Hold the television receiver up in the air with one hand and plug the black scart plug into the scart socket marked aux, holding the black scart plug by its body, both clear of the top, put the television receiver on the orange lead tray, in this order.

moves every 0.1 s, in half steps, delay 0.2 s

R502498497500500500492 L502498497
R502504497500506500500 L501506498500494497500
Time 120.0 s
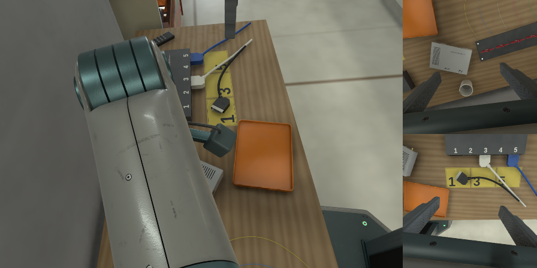C557 R513602401500600500512500599128e592550428 L481609289500600500488500401128e516554212

R501512496500516497467 L500518500501486496500
R500528493498532496500 L498536503501472488500
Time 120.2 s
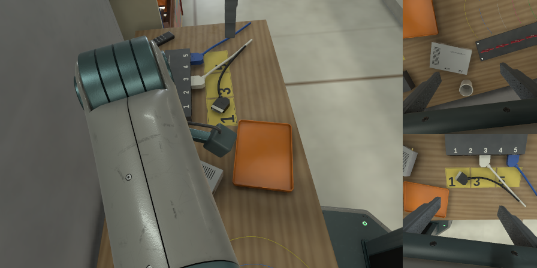C557 R513602401500600500513500599120e592550428 L481610289501600500488500401128e516554213

R497544490498548493483 L495556506502458484500
R497558488498564493500 L490572510503444477500
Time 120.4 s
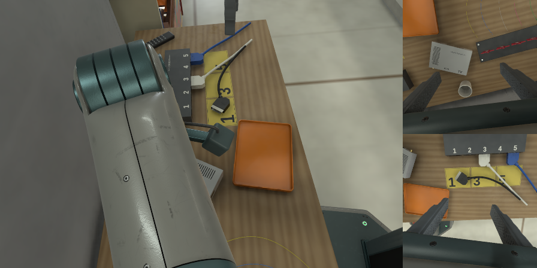C557 R513604401501600499520500598090e592550428 L481612290503600500495500400128e516556213

R497566488496572492500e481516498 L489584514505436474500
R497570488496578492500e486516499 L488588516508432473500
